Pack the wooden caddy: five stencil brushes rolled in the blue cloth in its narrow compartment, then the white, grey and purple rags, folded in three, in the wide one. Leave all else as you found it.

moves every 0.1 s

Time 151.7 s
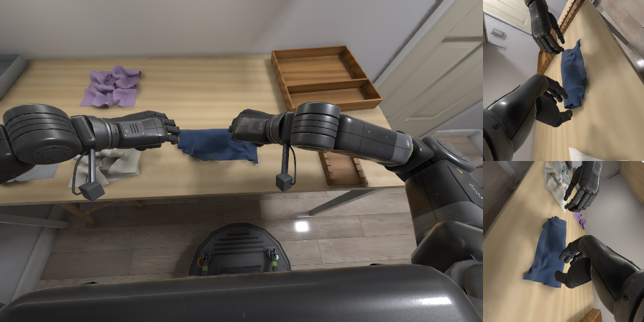C564 R506602316500592540403489524025t515527624i521567626m504567625r488567621l472569609e604584289 L450600312495591540406509467026t515474624i521433625m504433625r487432621l472431609e366558241 E497554

R496489507492514505500 L479484507492488495500
R496489507492514505500 L480485507493488495500
R497490506492513505500 L481486507493488495500
R497490506493512504500 L484487505493490496500
R497491505494511504500 L486488505494491497500
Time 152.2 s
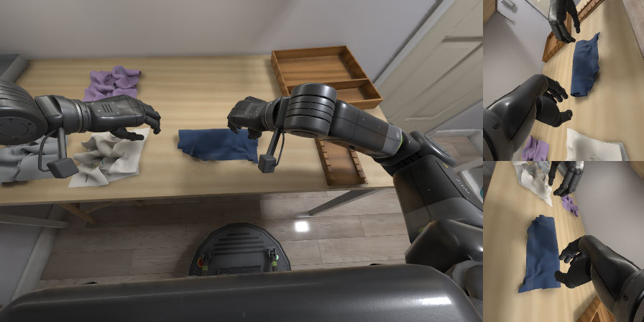C564 R504598319500596526413487548025t515527624i521567626m504567625r488567621l472569609e598585292 L440593315497596526416512447026t515474624i521433625m504433625r487432621l472431609e365555237 E497554

R498492504496509503500 L489490504496492497500
R499494503496507503500 L491492503496493497500
R499495502497505502500 L493493501497495498500
R500496502498504502500 L495494501498497499500
hold
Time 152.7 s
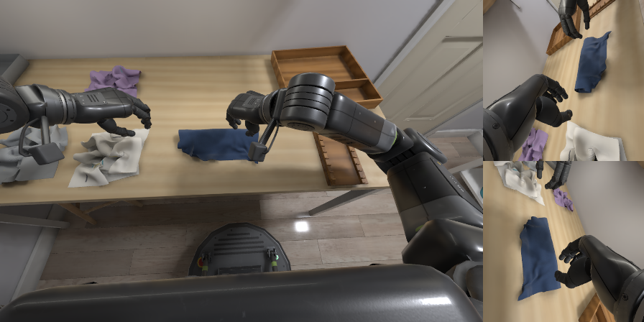C564 R503595321498598521420486558025t515527624i521567626m504567625r488567621l472569609e595585294 L435590316498598521422512439026t515474624i521433625m504433625r487432621l472431609e365553235 E497554

R501498500
L501499499500500500500
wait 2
R499499499499502500500t500494501i500506500m500505500r500506500l500506500
R498499500499504500500t500489501i500511500m500511500r500511500l500511500
R496500500498506500500t500484500i500516500m500515500r500516500l500516500
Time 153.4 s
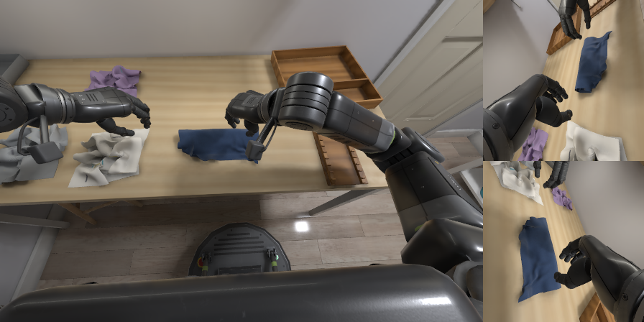C564 R502595321499598520421487560036t515522625i521572626m504572625r488573622l472574609e593585295 L435590316498598521422512439026t515474624i521433625m504433625r487432621l472431609e365553235 E497554

R495500501498507501500t500483500i500517500m500517500r500515500l500517499
R493500501497509501500t500482500i500517500m500517500r500517500l500516497
R492500502497511501500t500484500i500515500m500515500r500515500l500512496
R490500502497512501500i500509499
R490501503497513501500r500505500l500504498
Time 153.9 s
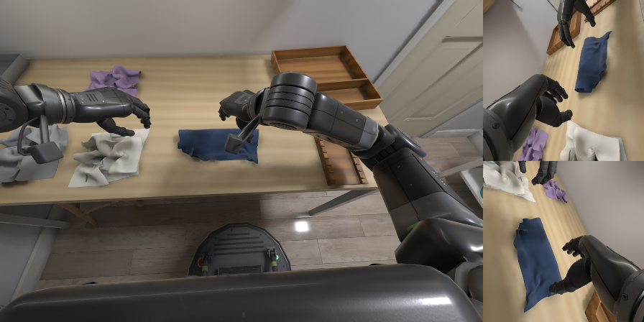C564 R498596322500599515432489572086t515496625i521597626m504597626r488597622l472597606e586586298 L435590316498598521422512439026t515474624i521433625m504433625r487432621l472431609e365553235 E497554

R489501503496514501500l501501500e478499509
R490500503496514501500
R489500503496514501500
R489500502496514501500
R489501503496514501500l500501500
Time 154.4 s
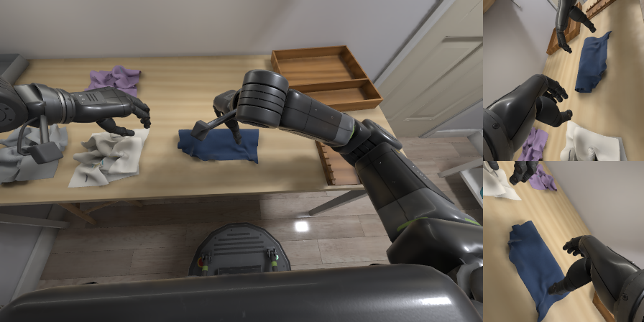C564 R493597323502600508451494587088t515495625i521598625m504598626r487599622l473598606e575586302 L435590316498598521422512439026t515474624i521433625m504433625r487432621l472431609e365553235 E497554

R490500503496513501500
R490501503496513501500e482494506
R490501502497514501500e484488509
R490504503497514501500e487485509
R490507502498514501500e487487508
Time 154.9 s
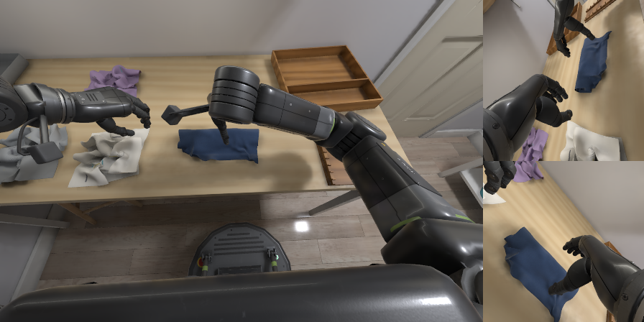C564 R488598324501600501472499596088t515495625i521598625m504598626r487599622l473598606e566583305 L435590316498598521422512439026t515474624i521433625m504433625r487432621l472431609e365553235 E497554

R490511502499514501500e488488506
R490515501501513501500e488490505
R492518500501512501500e490491504
R494518500501510500500e492492503
R496518500501506500500e496492503
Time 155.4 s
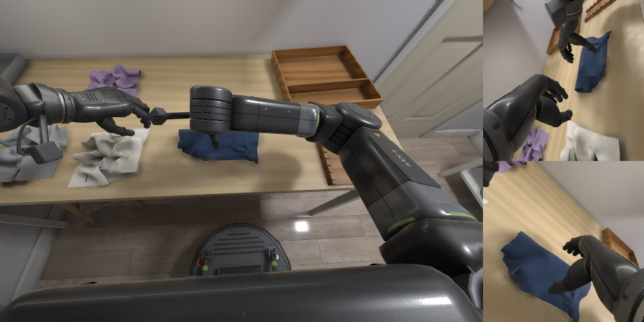C564 R483606325500600501493499600088t515495625i521598625m504598626r487599622l473598606e561578307 L436590316498598521422512439026t515474624i521433625m504433625r487432621l472431609e365553235 E497554

R498518500e500492503
R501517499e503497501
R501515499e502502499
R501512499
R501510499
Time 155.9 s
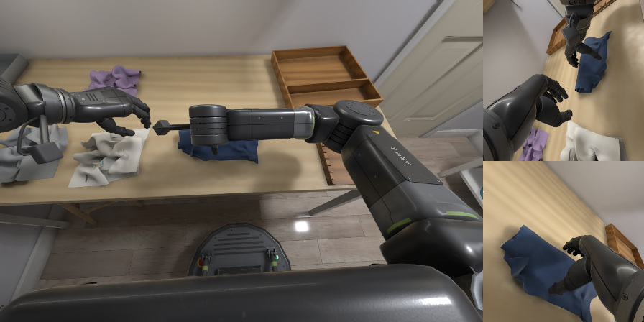C564 R482614326500600502495498600088t515495625i521598625m504598626r487599622l473598606e562577307 L436590316498598521422512439026t515474624i521433625m504433625r487432621l472431609e365553235 E497554

R501507500
R501505499
hold
hold
hold
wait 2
